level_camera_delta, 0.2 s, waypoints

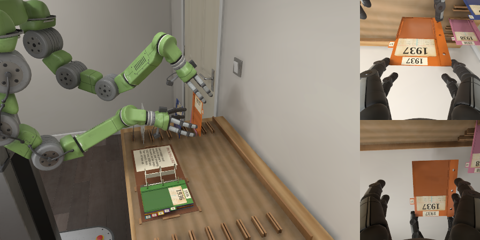R 28 510 965, 94 23 24, -25 -1 97, 126, tips 19 -79 144, 18 79 144, -18 79 144, -18 -79 144. L 85 399 1022, 58 80 15, -25 -1 97, 121, tips 18 69 146, 18 -68 146, -18 -58 148, -18 59 148. Base. Camera 719, -1 46 89, 100 1 0

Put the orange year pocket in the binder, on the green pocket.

R497492530505500483499t500500500i500500500m500500500r500500500 L500500501500500500485t500496501i500508502m500500500r500500500 B500500500
